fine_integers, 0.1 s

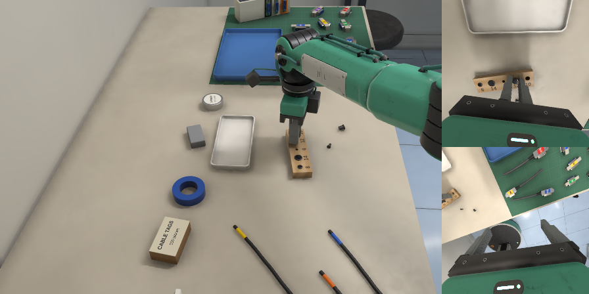R 624 -302 265, 0 0 -100, 0 -100 0, 110. L 726 10 35, -1 1 -100, 0 -100 -1, 14. Camera 605 751 669, 28 -69 -66, -95 -32 -6
62442,-30175,26488,-31406,-12,40,11000,72593,1035,3502,-31350,51,82,1413

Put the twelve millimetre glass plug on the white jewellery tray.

62422,-30164,26507,-31415,-11,21,11000,72650,1090,4791,-31352,51,83,961
